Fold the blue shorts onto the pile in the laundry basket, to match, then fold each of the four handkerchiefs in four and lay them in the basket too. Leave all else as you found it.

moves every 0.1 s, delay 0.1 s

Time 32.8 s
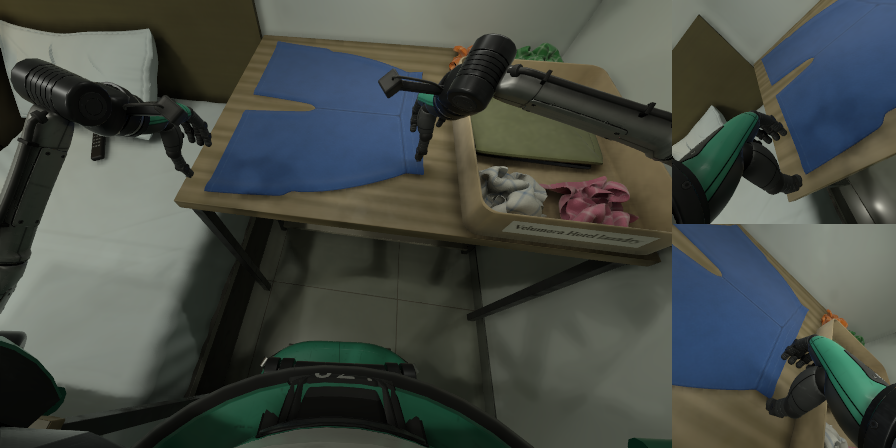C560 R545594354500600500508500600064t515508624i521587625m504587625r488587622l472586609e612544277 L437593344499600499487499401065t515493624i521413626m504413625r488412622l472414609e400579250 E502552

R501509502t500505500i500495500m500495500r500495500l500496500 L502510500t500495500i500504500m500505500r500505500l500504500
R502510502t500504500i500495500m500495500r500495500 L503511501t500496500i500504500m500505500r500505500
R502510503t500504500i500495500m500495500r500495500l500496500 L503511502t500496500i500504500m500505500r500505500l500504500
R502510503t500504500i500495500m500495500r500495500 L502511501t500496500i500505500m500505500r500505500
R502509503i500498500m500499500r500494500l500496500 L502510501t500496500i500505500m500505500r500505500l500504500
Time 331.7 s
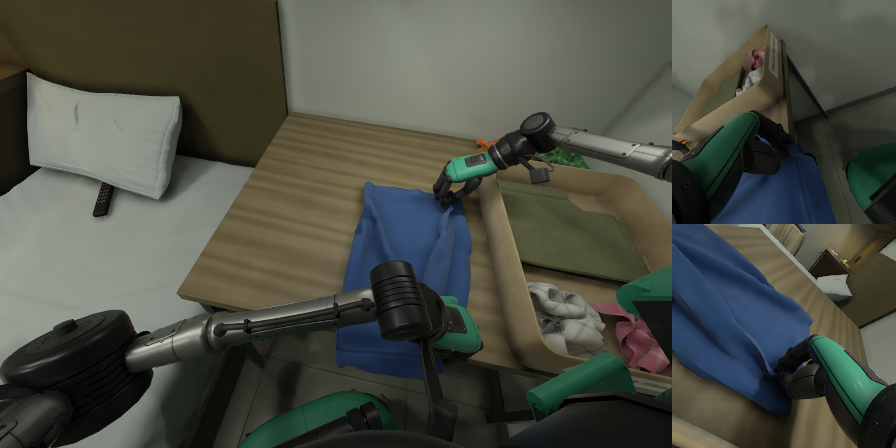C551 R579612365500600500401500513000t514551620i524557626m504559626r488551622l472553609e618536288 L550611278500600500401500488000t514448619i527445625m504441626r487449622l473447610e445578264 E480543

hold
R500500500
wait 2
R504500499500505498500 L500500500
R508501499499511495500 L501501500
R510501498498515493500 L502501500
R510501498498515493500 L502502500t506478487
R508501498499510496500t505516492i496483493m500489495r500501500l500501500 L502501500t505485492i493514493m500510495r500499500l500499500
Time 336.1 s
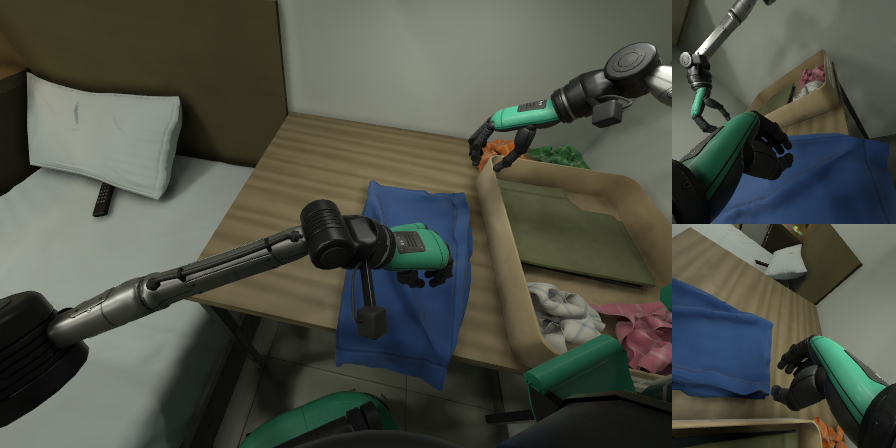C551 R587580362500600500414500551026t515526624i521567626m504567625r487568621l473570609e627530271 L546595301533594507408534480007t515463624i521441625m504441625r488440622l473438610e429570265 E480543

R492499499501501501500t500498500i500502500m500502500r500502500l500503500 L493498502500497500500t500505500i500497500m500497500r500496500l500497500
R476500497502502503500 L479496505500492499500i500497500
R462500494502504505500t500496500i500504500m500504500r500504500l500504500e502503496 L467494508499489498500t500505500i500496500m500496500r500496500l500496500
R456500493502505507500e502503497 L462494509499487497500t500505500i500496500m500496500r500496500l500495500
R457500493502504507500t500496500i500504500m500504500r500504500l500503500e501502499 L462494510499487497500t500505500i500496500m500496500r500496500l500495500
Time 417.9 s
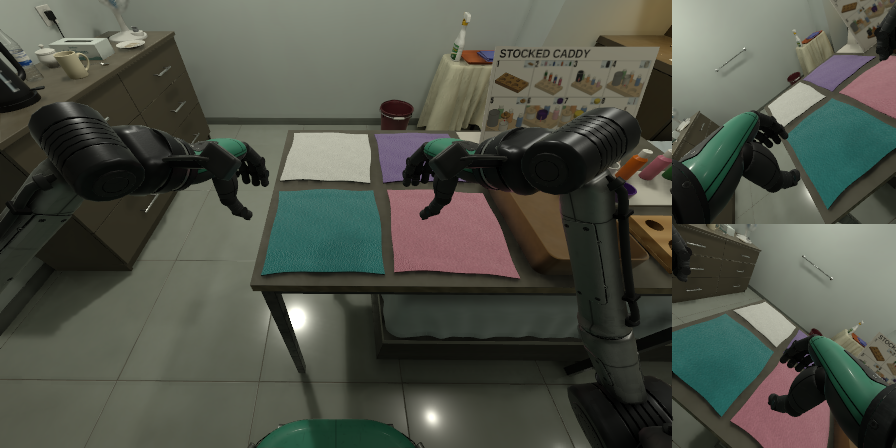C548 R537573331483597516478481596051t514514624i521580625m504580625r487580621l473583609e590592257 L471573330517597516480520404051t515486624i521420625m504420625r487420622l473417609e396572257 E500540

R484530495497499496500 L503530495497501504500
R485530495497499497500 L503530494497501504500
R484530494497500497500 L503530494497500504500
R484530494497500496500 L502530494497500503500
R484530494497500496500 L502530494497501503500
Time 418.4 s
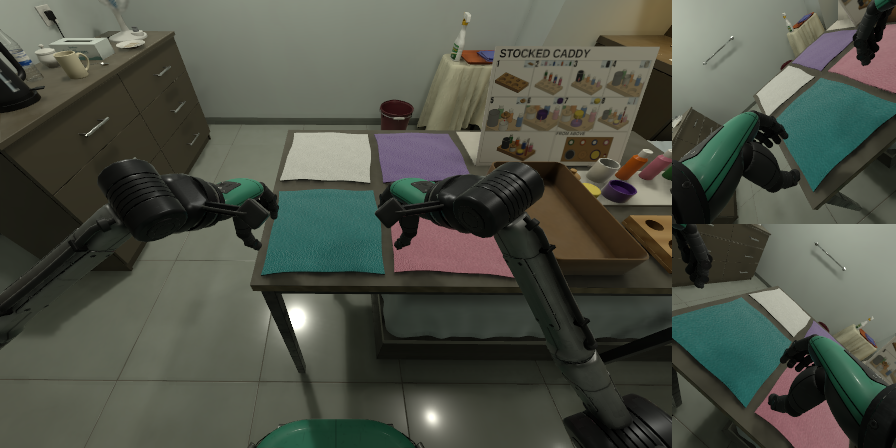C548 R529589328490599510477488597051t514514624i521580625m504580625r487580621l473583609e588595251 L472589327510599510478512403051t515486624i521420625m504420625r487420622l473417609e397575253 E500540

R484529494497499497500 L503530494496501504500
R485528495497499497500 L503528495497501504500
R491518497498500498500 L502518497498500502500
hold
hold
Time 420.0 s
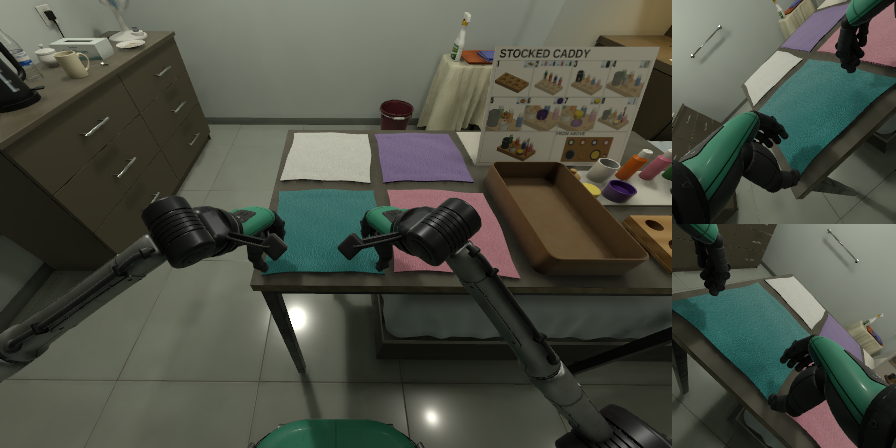C548 R522603325495600505476494597052t514514624i521580625m504580625r487580621l473583609e585597248 L473602325505600505476506403051t515486624i521420625m504420625r487420622l473417609e398578249 E500540

R499514499 L500514499
R500514500 L500514500
R500513500 L500513500
R500508499 L500508499
R500503500
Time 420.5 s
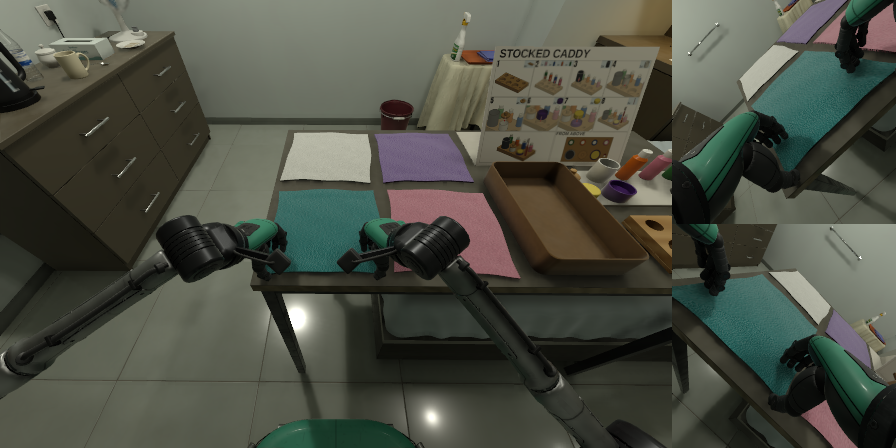C548 R522610325495600505476494597052t514514624i521580625m504580625r487580621l473583609e586598244 L473610324505600505476506403051t515486624i521420625m504420625r487420622l473417609e398580247 E500540

L500500500
L500500500
hold
R500501500 L500502500
R500503500 L500503500
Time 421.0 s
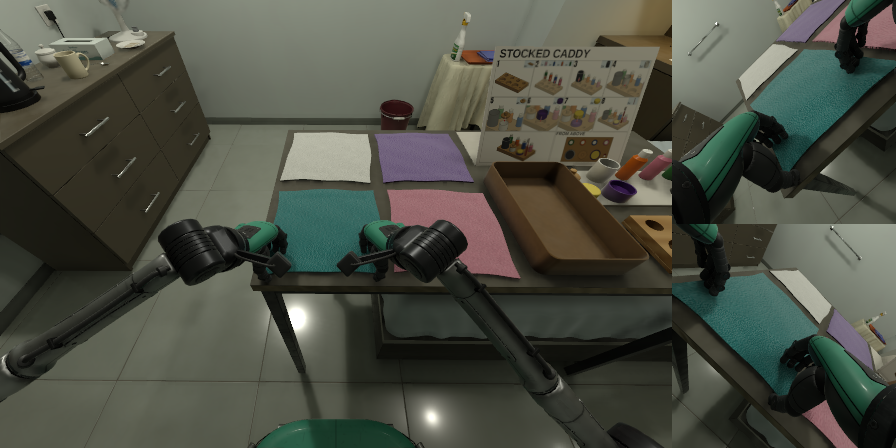C548 R522611325495600505476494597052t514514624i521580625m504580625r487580621l473583609e586598243 L473611324505600505476506403051t515486624i521420625m504420625r487420622l473417609e398580246 E500540

hold
Rt501500500 L500501500
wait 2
L500501500
Rr500498500l500498500 Lt500499500r500502500l500502500
Rt501505500i500498500m500499500 L500501501501500500500t500495500i500502500m500502500
R500502501501500500500t501512499i500494500m501497500r500497500l500496500 L501501502t500489499i499505500m500503499r500504500l500504500
R499502502t502522496i500489499m501494499 L501502502t501478496i499510499m500506499
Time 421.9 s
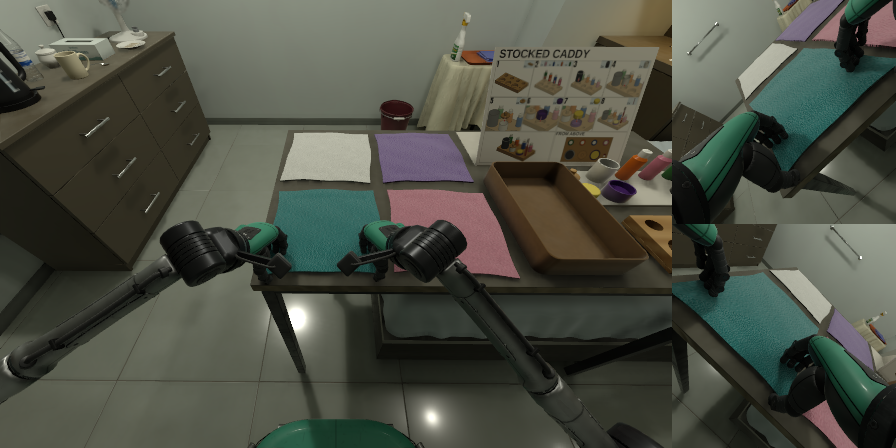C548 R522611326495600505476494597051t515514624i521580625m504580625r487579621l473581609e586598244 L473612325505600505476506403051t515487624i521420625m504420625r487421622l473419609e398580246 E500540

R499502504t502526494i500488498m500493498r500496500l500496500 L501502503t502475495i499511499m500506499r500504500l500504500
R499501504501500500500t502527492i500486497m500490498 L500501504501500500500t502474493i500514498m500509499
R499499502t501512497i500491498r500496500l500496500 L500499503t501489497i500509498m500507499r500504500l500504500
R499499501502500501500t498483505i500506502m500500501 L500499502501500500500t498517504i501495501m500500501
R500499502t498480507i500508503m500502502r500498500 L501499502501500499500t498520506i500493502m500499501r500504500l500504500
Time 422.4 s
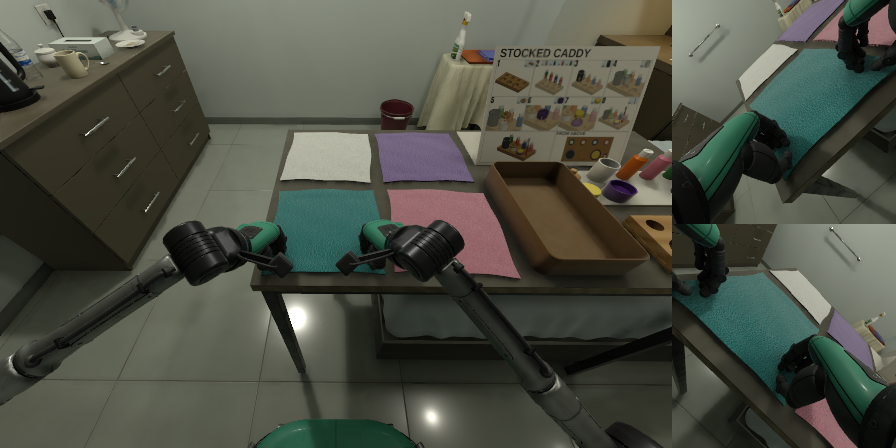C548 R522612326495600506476493597007t517544617i521562623m504569623r487575621l473576609e586598243 L474612326505600506476507403008t517457618i521437623m504431624r487426622l473424609e399580246 E500540

R500500502m500501502r500497500l500498500 L501500502502500499500m500499501
R500500502501500500500t500496502i500499501 L500500502t500503502i500501501m500502501r500503500
R500501502t500500501i500498500m499500500r500496500l500496500 L500501502t500499500i500501500m500501500r500503500l500503500
R500502502501500500500t500507499i500495499m500499499r500495500l500495500 L500501502501500500500t501490498i500505499m500502499r500504500l500504500
R499502503501500500500t501516496i500491498m500496499 L501502502t501480494i500510497m500505498
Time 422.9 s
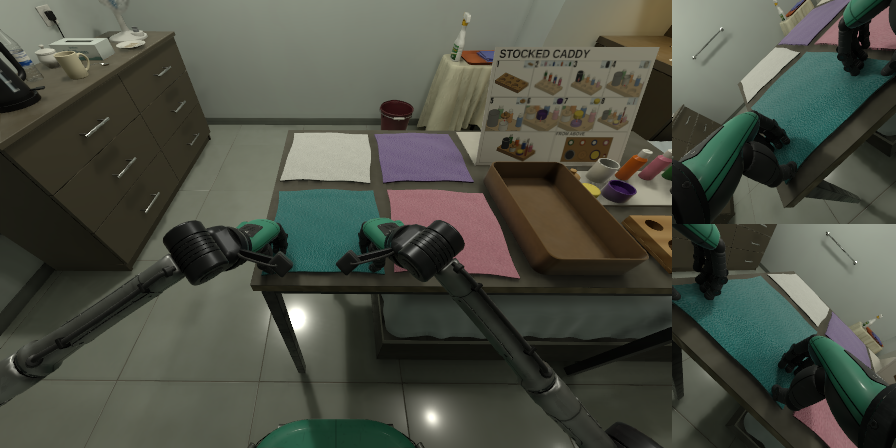C548 R521611328494599508476490597027t515527624i521569626m504570625r487570621l473573609e586598244 L474612327506599508476509403029t515475624i521431626m504430625r487431622l473428609e399581247 E500540

R499502503502500500500t502522493i500489497m501494498r500496500l500496500 L501502502502500500500t502479494i500511498m500506499r500504500l500504500
R499502503t503528489i500486496m500492498r500497500 L501500503t502477491i500513496m500507498
R500500502502500501500t502518492m500493498r500496500l500496500 L500499502502500499500t499512504i500495502m500499501r500503500
R500499501502500501500t498485506i500505503m500502502r500498500l500498500 L501499502502500499500t498515506i500496502m500502501r500503500l500503500
R500500501503500501500t498484507i500502502m500499502r500496500l500496500 L501500501503500499500t499513505i500496502m500498502r500504500l500505500
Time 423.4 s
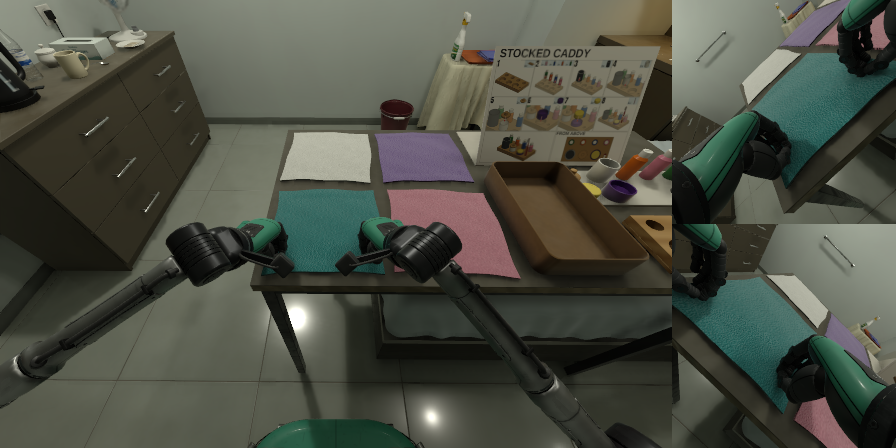C548 R521612329494599511476488596000t517550617i521558623m504562623r487564621l473567609e586598243 L474612328506599511476512404000t517453618i521442623m504437623r487436622l473433609e399581246 E500540

R499500501503500501500m500499502 L501500501503500499500t499505502i500499501m500500501l500502500
R499500502503500501500t499497502i500497500r500495500l500495500 L500501501503500499500t500499501i500503500m500504500r500504500l500505500
R500501502503500500500m500496500r500497500 L500501502503500499500i500504500l500503500
R500502501504500500500t501505499i500497499m500499500 L500502502504500500500i500505500m500505500
Rt501513496i500494498m500497499 L500502502503500500500t500497499i500501500m500501500
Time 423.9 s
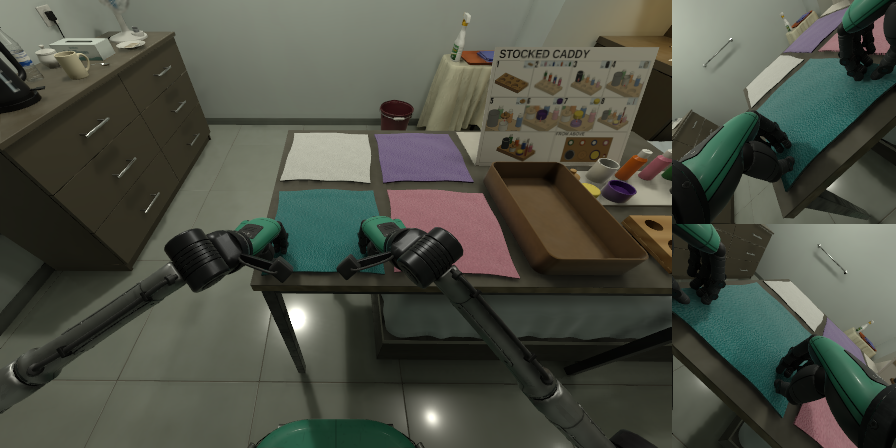C548 R521611330492598516476482596008t515536624i521558625m504560625r487559621l473561609e587598242 L475612329508598516476518404011t515466624i521440625m504439625r487441622l473439609e399581245 E500540

Rt502518493i499492497m500496498 Lt501487496i500505498m500502499
Rt501512495i499494498 Lt502479492i500509496m500504498
Rt501503499i500497499m500499500r500498500l500499500 Lt502483494r500502500l500502500
R500499500t500490504i500502502m500502502 Lt502482491i499510496m501505498
Rt500494502i500502500m500502501 Lt500509504i500497502m500499502
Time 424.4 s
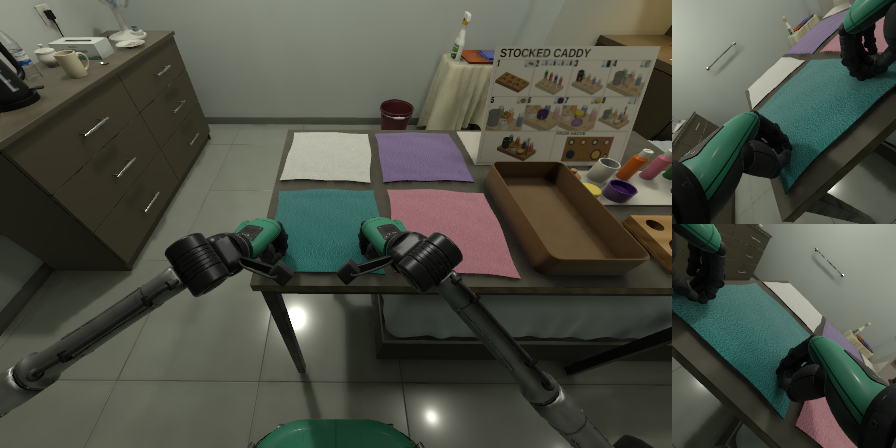C548 R521612330492598518476480595000t515546621i521555624m504556623r487558621l473560609e587598240 L475612330508598519476520405000t515454620i521445624m504444623r487442622l473440609e399581243 E500540

Rt500494502i500501501m500500501 Lt500510504i500496502m500497502
Rt500499500i500498499 Lt500507503i500498501m500498502
Rt501507498i500495499m500498499 Lt500504501
Rt502514495i500491497m500496498r500496500l500495500 Lt501494498i500505498m500502499r500504500l500504500
Rt503523489i499487495m500494497 Lt502484493i499510496m500505497
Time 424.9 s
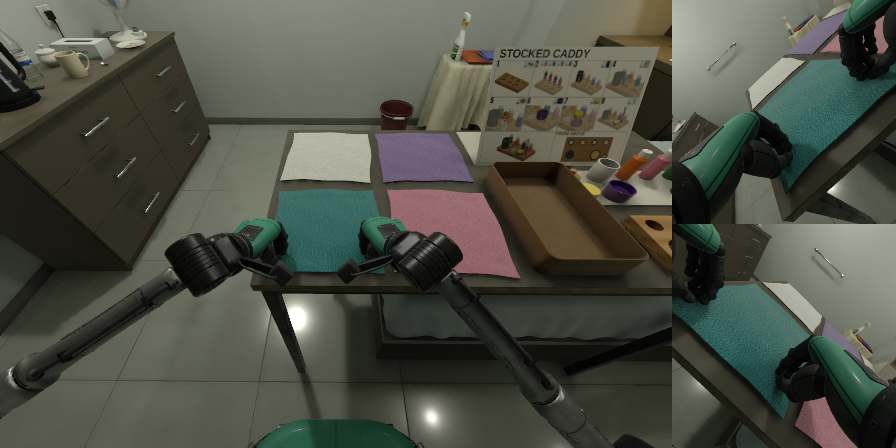C548 R521612331492598519476480595000t515542623i521555625m504557625r487556621l473559609e587598241 L475612330508598519476520405002t515459623i521442625m504443625r487444622l473442609e399581243 E500540

Rt504524487i499486493m500494497 Lt504472486i499516493m500508496
Rt500493503i500500501m500501502r500498500l500498500 Lt503475487i499514494m500507497
Rt500494504i500497501m500499502r500498500 Lt500509503i501498501m500498502r500502500l500502500
Rt500494503i500497501m500498502l500499500 Lt500507504i501501502m500501503
Rt500495501i500498500m500501500 Lm500502502
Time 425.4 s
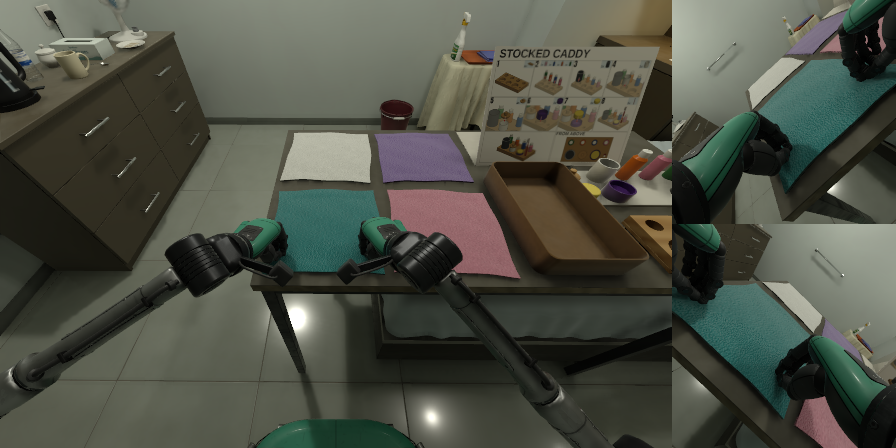C548 R521612331492598519476480595000t515545623i521555626m504554625r487552622l473554609e587598240 L475612330508598519476520405000t515452621i521444625m504447624r487448622l473446609e399581243 E500540

Rt502510495i499490496m500496498 Li500504500m500504500
Rt503524488i498483493m501492496 Lt501496498i499505498
Rt504528486i498482492m501491496 Lt502482492i499512495m501506497
Rt503518492i499488495m501495498 Lt504469483i498518491m501509495
Rt502508497i500492497m500497499 Lt503476488i499514494m501507496
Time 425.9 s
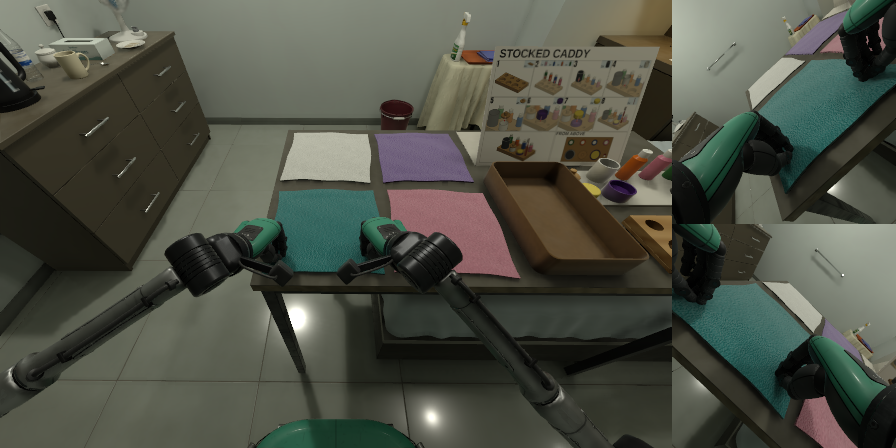C548 R521612331492598519476480595000t514548622i521553626m504551625r487551621l473553609e587598240 L475612330508598519476520405000t515456623i521447625m504449625r487449622l473447609e399581243 E500540

Rt501499500i500497499m499500500 Lt502487494i498509496m500504497
Rt500497500i500498499m499500500 Lt501498499i499504499m500502499
R500498500i500499500 L500499500t500504501i498501500m499500500
R500494501t500499500 L500494501i500501500
R500488502 L500488502
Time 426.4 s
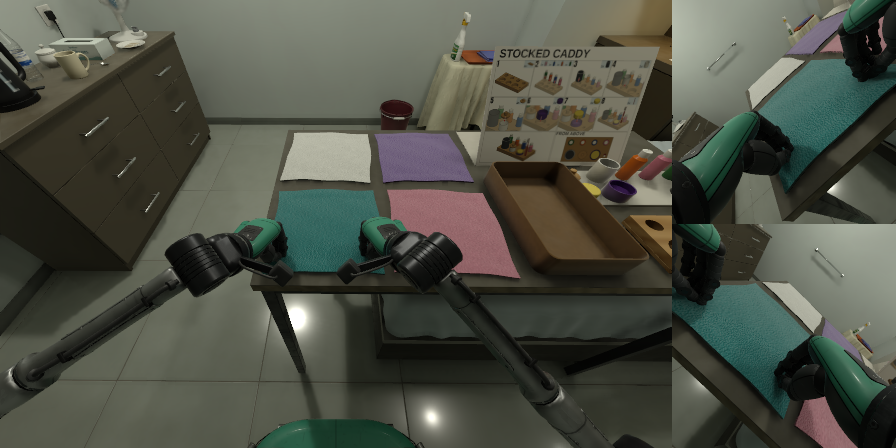C548 R521612331492598519476480595000t514544622i522553626m503552625r487551621l473553609e587598241 L475612330508598519476520405000t515454622i522446626m504449625r487449622l473447609e399581243 E500540

R500484503i500498499 L500484503
R500481504m501500500 L500482503
R500480505t501501500 L500480505m501501500
R500481505 L500481505e499494511
R500488503i499498500m500499500 L500488503
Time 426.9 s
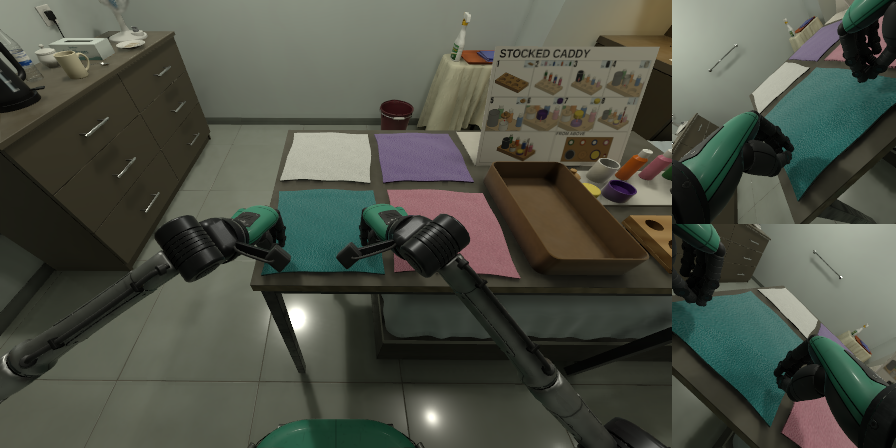C548 R521604332492598519476480595000t514544622i522553626m504552625r487551621l473553609e586598245 L475604331508598519476520405000t514456623i522447626m504449625r487449622l473447609e399580247 E500540

Li499502500
Li499502499
L500500500t500499500
Ri499500500
R500502500499500500500t501499500i500500499m500501500r500502500l499502500 L500501500499500500500t500501500i500500499m500499500r500498500l500498500
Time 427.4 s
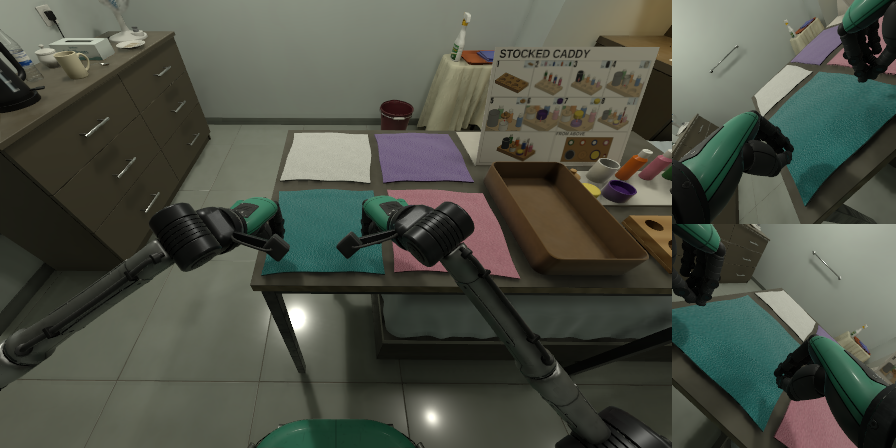C548 R521601333492598519476480595000t514544623i522552626m504552625r487551621l473553609e585597247 L475601332508598519476520405000t515456623i522447626m504450625r487449622l473447609e398579249 E500540

R500503500498500500500t500496501i500504501m500502500r500504500l499503500 L500502500498500501500t500505501i500498500m500497500r500496500l500496500
R500503500497500500500t500489501i500508500m500508500r500508500l498509500 L500503500497500501500t500512501i500492500m500493499r501492500l499490500
R500503500497500499500t500494501i500503500m500504500r500505500l500504500 L500504500497500501500t500507501i500497501m500495500r500495500l500495500
R500503500497500499500t500491500i500507499m500508500r500508500l501507500 L500503500497500500500t500509500i500493500m500491500r500492500l500492500
R500503500497500499500t501498501i500501499m500502500r500503500l501502500 L501503500497500500500t500503500i500498500m500495501r500496500l500497500
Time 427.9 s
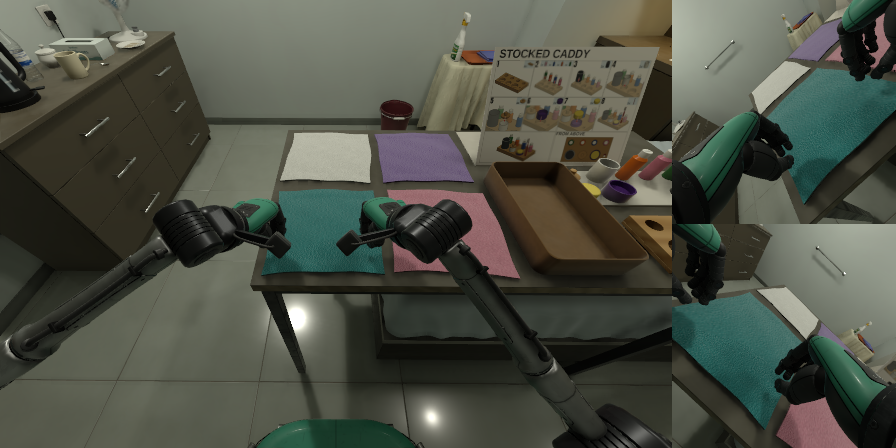C548 R521602333493599515476484596007t514536624i521558627m504557625r487557621l472560609e584597248 L474602332507599515476516404007t515465624i522441626m504444625r488443622l472440609e399579250 E500540

R500502500497500499500t501493501i499507499m500507500r500507500l500507500 L500503500497500501500t500507500i499493499m500491500r500492500l500493500
R500503500497500499500t501498500i499502499m500502500r500502500l500503500 L500503500497500501500t500502501i499498500m500497500r500497500l500498500
R500503500497500500500t500493500i500507500m500507500r500507500l500508500 L500503500497500501500t500507501i499493500m500493500r500493500l500493500
R500503500497500500500t500499500i500502500m500502500r500502500l500502500 L500503500497500501500t501503500i500497500m500498500r500497500l500497500
R500503500497500499500t500494500i500506500m500507500r500507500l500506500 L500503500497500501500t501507500i500492500m500493500r500492500l500492500
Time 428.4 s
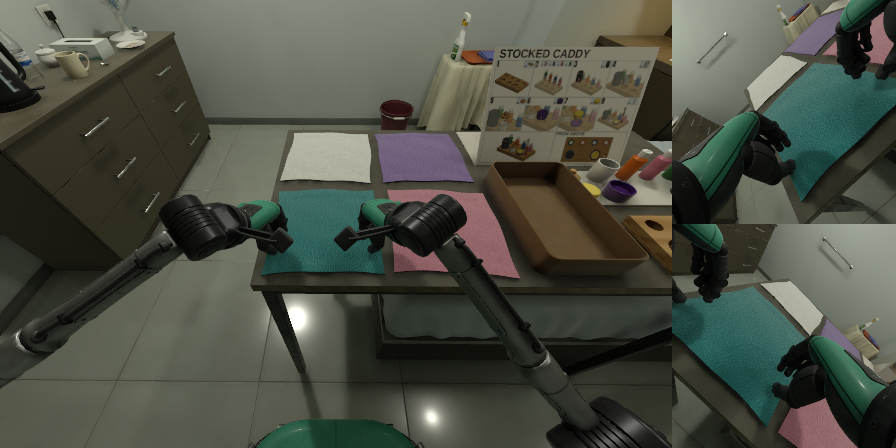C548 R521604333494599509476489596019t515530624i521563625m504563625r487564621l473566609e583597250 L475604332506599510476511404020t514471625i521436625m504435625r487435622l473433610e400580252 E500540

R500503500497500499500t500498500i500502500m500502500r500502500l500502500 L501503500497500501500t500501500i500499500m500499500r500499500l500499500
R500503500497500499500t500493500i500507500m500507500r500507500l500507500 L501503500497500501500t500506500i500494500m500494500r500494500l500494500
R500503500497500499500t500498500i500502500m500501500r500501500l500502500 L500503500497500500500t500502500i500499500m500498500r500499500l500499500
R500503500497500499500t500493500i500507500m500506500r500506500l500506500 L500503500497500500500t500507500i500493500m500493500r500493500l500493500
R500503500497500499500t500498500i500502500m500502500r500502500l500501500 L500503500497500501500t500502500i500499500m500498500r500499500l500499500
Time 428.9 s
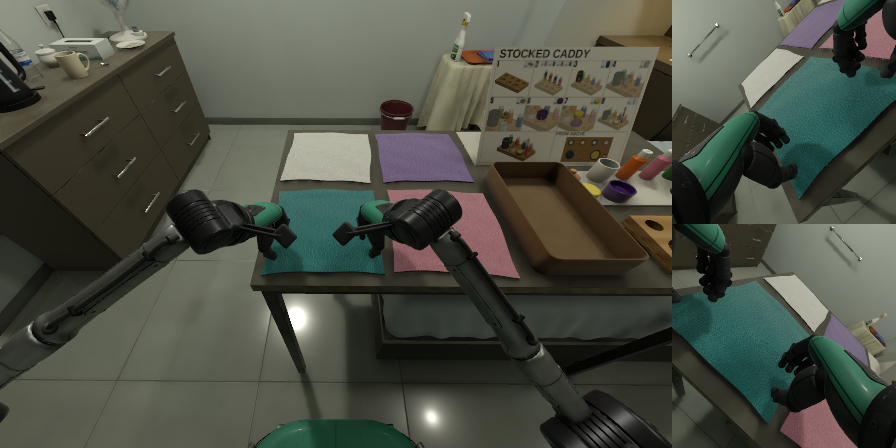C548 R521606333495600504476495597033t515523624i521571625m504571625r487571621l473574610e582597252 L475606332505600504476505403034t515478624i521428625m504428625r487428622l473426610e402580254 E500540

R500503500497500500500t500493500i500507500m500507500r500507500l500507500 L500503500497500501500t500506500i500494500m500494500r500494500l500494500
R500503500497500500500t500489500i500510500m500511500r500511500l500510500 L500503500497500501500t500510500i500490500m500490500r500490500l500491500
R500503500t500488500i500511500m500512500r500512500l500512500 L500503500t500511500i500489500m500489500r500489500l500489500
R500503499m500508500 L500503500
R500504499 L500504500m500497500
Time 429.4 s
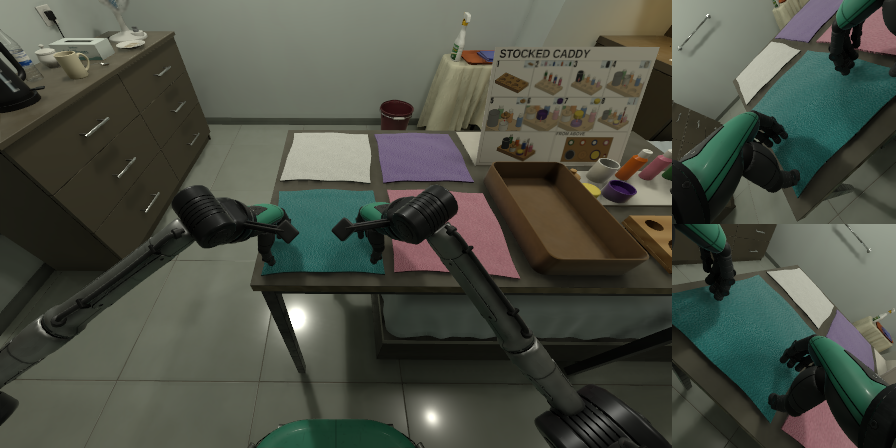C548 R521607332496600499475500597055t515512624i521582625m504582625r487583622l472586610e581597253 L475608332503600499476500403056t515488625i521417626m504417625r487417622l472414610e403580255 E500540

R500504500 L500504500l500499500
R500504500 L500504500l499498499
R500503500 L500503500
hold
hold
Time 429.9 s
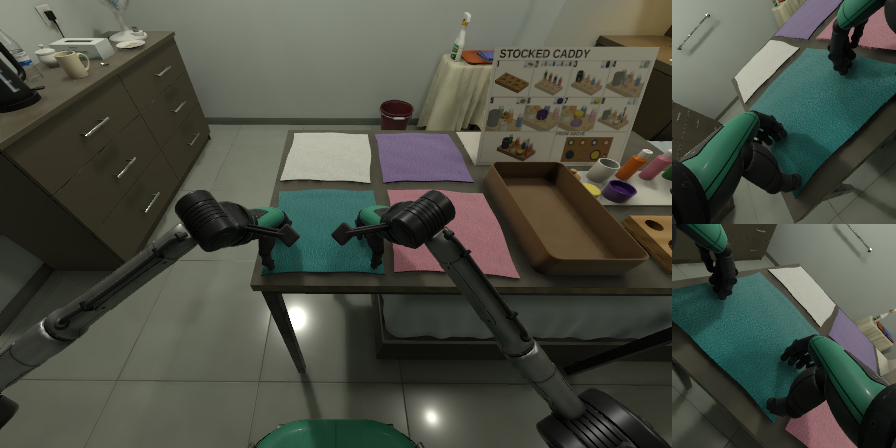C548 R521609332496600499476500597062t515508624i521585625m504586625r487586621l473588609e581597252 L475610332503600499476500403062t515492624i521415625m504414625r487414622l473413610e403581254 E500540

Ll500497499
hold
R500500500 L500500500
R500501500 L500501500l499497499
R500502499501500500500 L500503499501500500500
R500503499 L500503499
R500503499501500500500 L500502499
R501503500501500500500 L500503500501500499500
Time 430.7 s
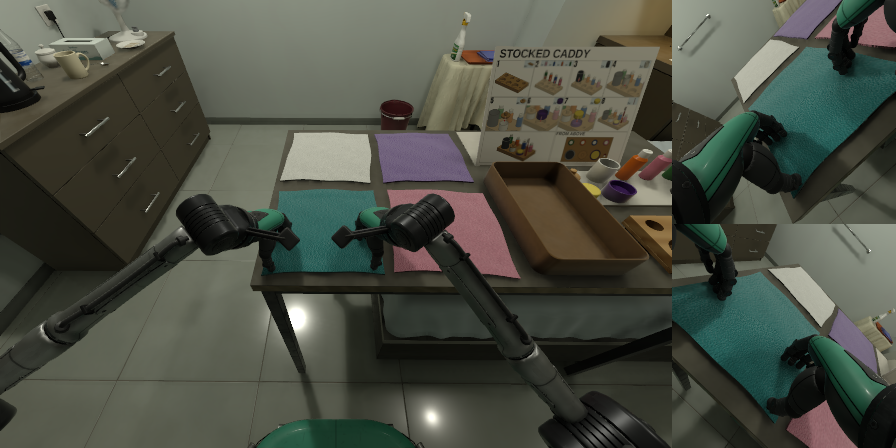C548 R521610332496600500475499597062t515508624i521585625m504586625r487586621l473588609e582597251 L475611332503600500476501403062t515492624i521415625m504414625r487414622l473413610e403581254 E500540

R500503500 L500503500
R500501500
L500500500
hold
hold
R500501500
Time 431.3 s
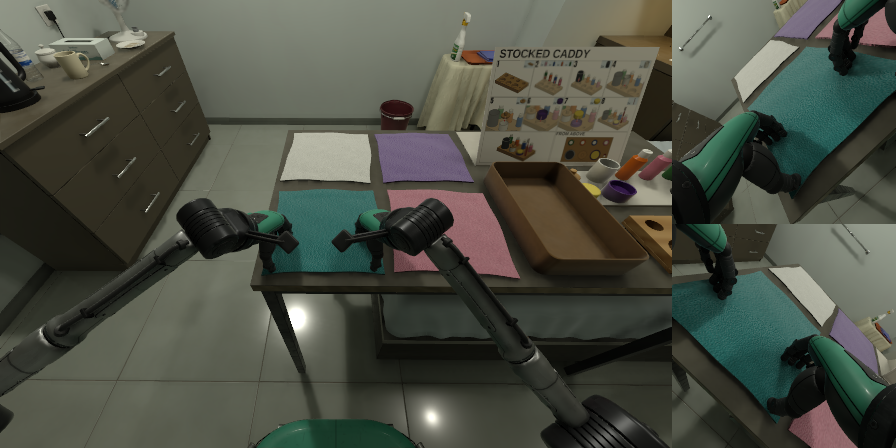C548 R521612332496600501475498597062t515508624i521585625m504586625r487586621l473588609e582597250 L475612332504600501476502403062t515492624i521415625m504414625r487414622l473413610e403581253 E500540

L500501500
R500502500 L500502500
hold
hold
Rt501503500i500499500m500499500r500498500l500498500 Lt500497500i500502500m500501500r500502500l500501499
Rt501509500i500496500m500498500 Lt501488500i500506500m500503500l500501499
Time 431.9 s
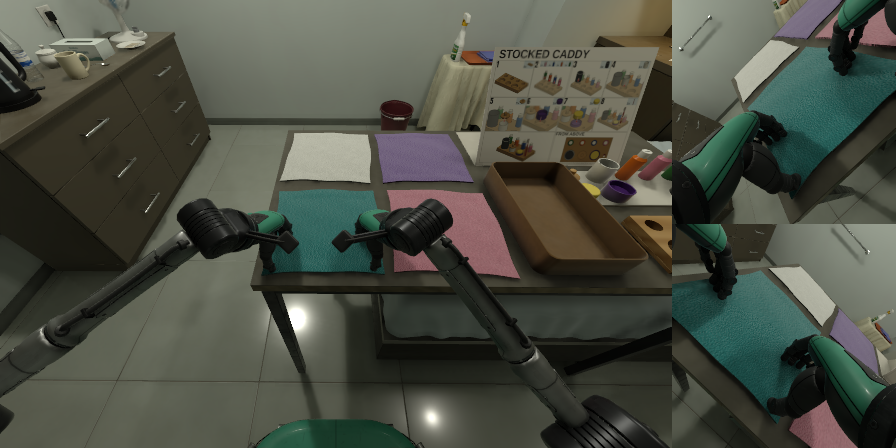C548 R521612333496600501476498597062t515508624i521585625m504586625r487586621l473588609e582598251 L475612332504600501476502403062t515492624i521415625m504414625r487414622l473413610e403581253 E500540

Rt501515499i500493500m500496500 Lt501480498i500510499m500505499l500501499
Rt501516499i500493500 L500502500t501478497i500509499m500506499l499498499
Rt501522497i500490499m500493499r500497500l500498500 Lt502476496i500511499m500508499r500502500l499499498
Rt501512498i500494499m500494499 Lt500511501i500495501m500500501l499499499
Rt500502500i500498500m500496500 Lt499517502
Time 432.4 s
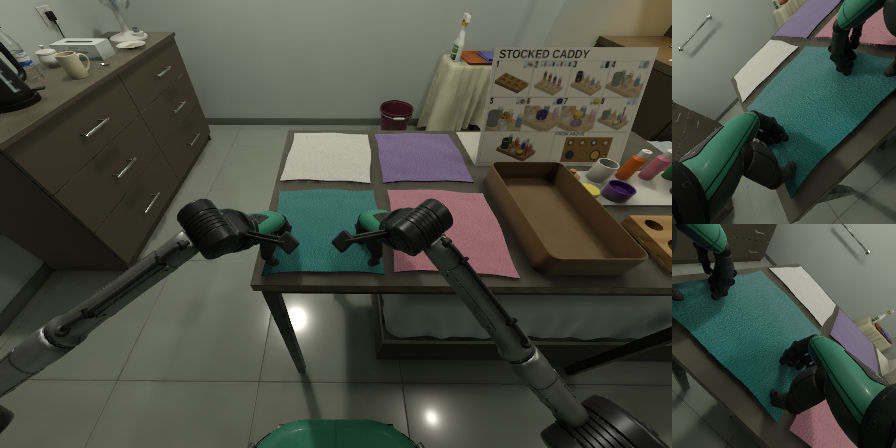C548 R521612332496600501475498597041t516523623i521576625m504582625r487584621l473586610e582598250 L475612332504600501476502403033t516471622i521426625m504420624r487416622l473416611e403581253 E500540

Rt499483502i500508501m500501501 Lm500497501l499499499
Lt499512501m500497501
R500500500t499486501m500502501 L500500500t499510501
Rt499489501
Rt500491500 Lt499507500m499498501
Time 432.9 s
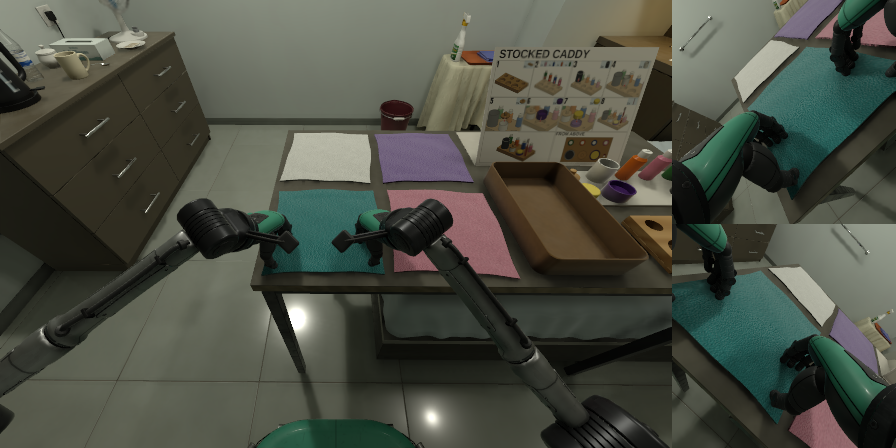C548 R521612333496600501476498597049t515517624i521581626m504580625r487582621l473584610e582598250 L475612332504600501476502403052t515486624i521419626m504419625r487418622l472416609e403581253 E500540

Rt500493500
Rt500494500m500502500 Lm499498500
Rt500499500i500501500m500503500r500501500 Lt500499500i500498500m500496500r500499500l500499500
R500501500501500500500t500503500 L500501500501500500500t501497500
R500502500t500502500l500501500 L500502500
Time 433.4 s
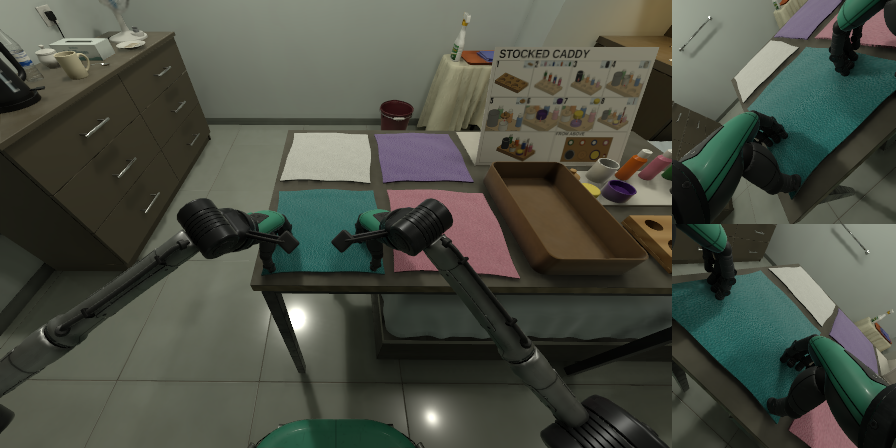C548 R521612333496600501476498597059t515508624i521581626m504581625r487582621l473584610e582598250 L475612332504600501476502403059t514493624i521419626m504418625r487418622l472416609e403581253 E500540

R500503500502500501500t500506500i500498500m500498500l500500499 L500502500501500500500i500501500m500500499
R500503500502500501500t501510500i500495500m500496500 L500503501502500500500t501493500i500504499m500504499
R500504501t501516499i500493499m500495499 L500504501t501487499i500507499m500505499
R500504501501500500500t501504500i500502500m500501500 Lt501484499i500506499m500505500
Rt501504500i500503500m500501500r500498500l500499500 Lt501485499i500505500m500504500r500501500l500501500
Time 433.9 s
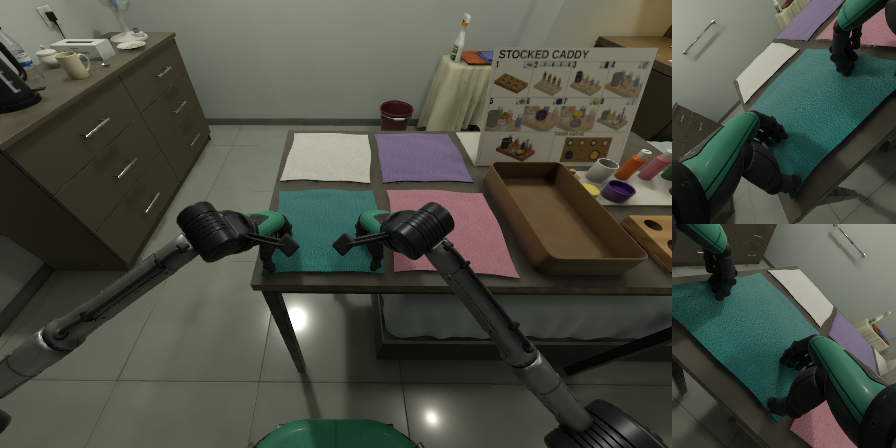C548 R521612333496600503476496597054t514509624i521577625m504580625r487583621l473584609e583598250 L475612332504600503475504403057t514492624i521421625m504418625r487417622l472415609e402581253 E500540

Rt501504500 Lt501496501i500496501m500499501
Rt501505500i500499500m500498500r500497500l500497501 Lt501495501i500496501m500499501r500503500l500503500
Rt501507500i500497500m500499500 Lt501495500m500499500
Rt501516499i500492499m500497499 Lt501493500
Rt502526497i500488498m500495499 Lt501491500
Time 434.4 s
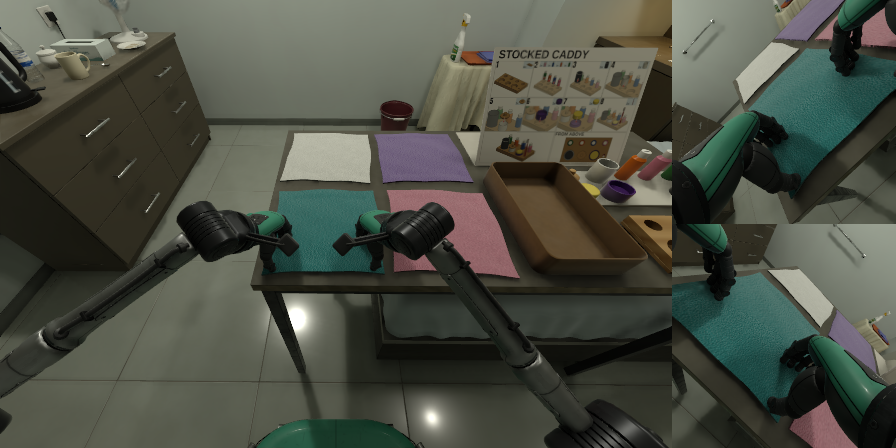C548 R521612333496600503475496597055t515509624i521579626m504580625r487580621l473582609e583598250 L475612332504600503475504403056t514492625i521421626m504420626r487419622l472418609e402581253 E500540

Rt502526496m500494499 Lt501490500
Rt500501500i500506501m500501501 Lt501490499
Rt499488502 Lt502489499
Rt499481503 Lt502488499
R500503500t498481502 Lt502486499
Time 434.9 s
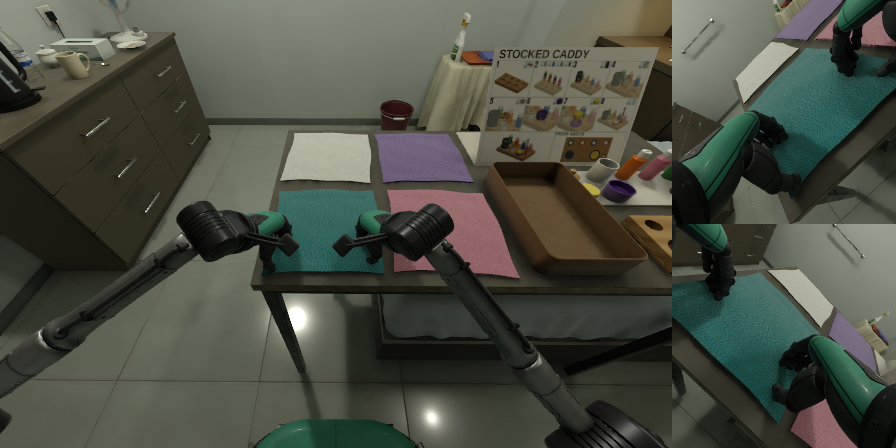C548 R521612333495600504476495597035t516527623i521576625m504577625r487580622l473581610e583598249 L475612332504600502475503403056t514491624i521421626m504420625r487420622l472418609e402581253 E500540

Rt498481501 Lt501485499
Rt498482501 Lt501485499
Rt499483501 Lt502484499
Rt499486501i500499500m500499500r500498500l500499500 Lt501490500i500502500m500502500r500502500l500502500
Lt501492500i500503500m500501500
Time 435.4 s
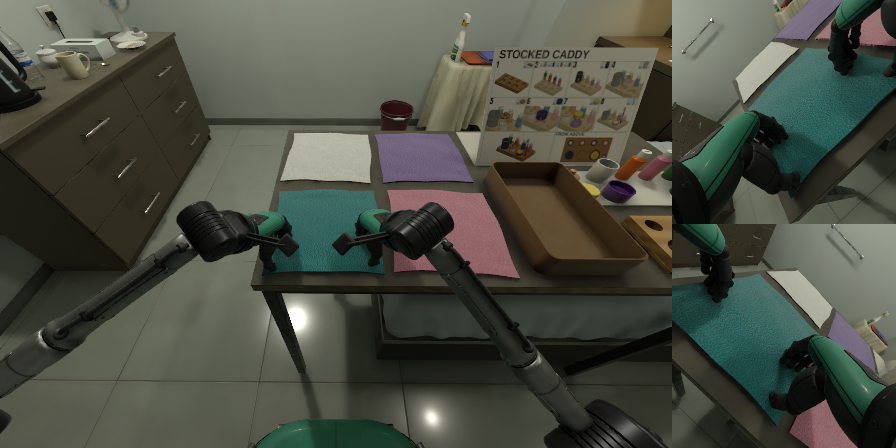C548 R520611333495600504476495597048t515515625i521578626m504579625r487579622l473581610e583598250 L475612332504600502475503403053t515489624i521421626m504421625r487420622l472418609e403581253 E500540

Rt498489500 Lt501486499i500507499m500503500
Lt501478497i500510498m500505499
Rt499498500i500498500m500498500r500498500l500498500 Lt501477497r500502500l500502500
Rt500503499i500497499 Lt502473495i500508498m500506499
Rt500512498i500493499m500496499 Lt500505501i500493501m500498501
Rt501520496i500489498m500494498 L500502501t499513502m500497501
